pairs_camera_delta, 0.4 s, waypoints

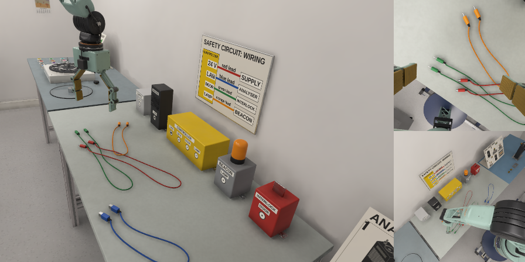R -440 -112 1140, -11 88 46, 90 29 -34, 176. Base. Camera 626, 11 -88 -46

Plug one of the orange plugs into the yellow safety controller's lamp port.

position x=-3 y=+29 z=+18 rotation rx=+0.1 ry=-0.4 rz=-0.3 | base forward=+0 left=+0 turn_left=+0.0
